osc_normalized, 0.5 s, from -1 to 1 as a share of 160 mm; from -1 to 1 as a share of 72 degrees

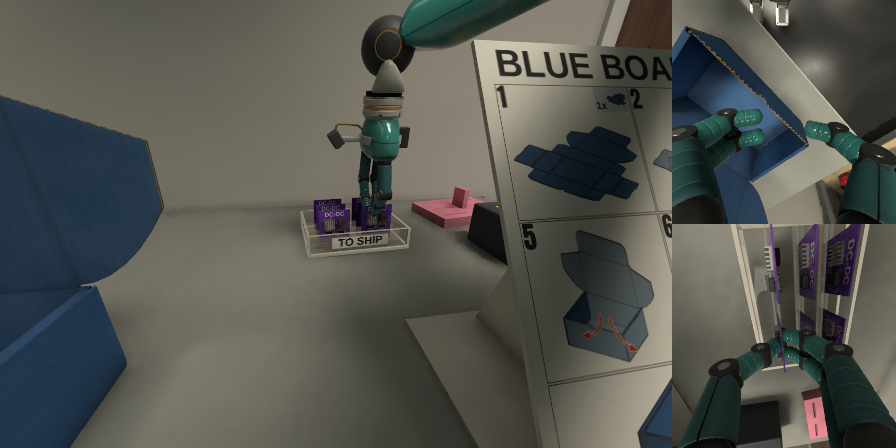R 390 -464 925, 8 -8 -99, 74 -66 12, 0, tips 0 -10 144, 12 5 145, -12 6 146. L 411 138 996, 0 0 -100, -2 100 0, 40, tips 0 29 130, 12 -28 130, -12 -28 130. Base. Head -51 22. Camera 166 -73 1068, 58 -73 -37, -78 -62 0

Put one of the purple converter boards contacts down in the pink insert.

[-0.007, -0.059, 0.362, 0.000, 0.000, 0.000, 1.00, 0.000, 0.032, -0.016, 0.000, -0.031, -0.009, 0.000, -0.030, -0.014, 0.000, 0.000, 0.000, 0.000, 0.000, 0.000, 0.37, 0.000, 0.000, 0.000, 0.000, 0.000, 0.000, 0.000, 0.000, 0.000, 0.000, 0.000, 0.000, 0.000, 0.000]
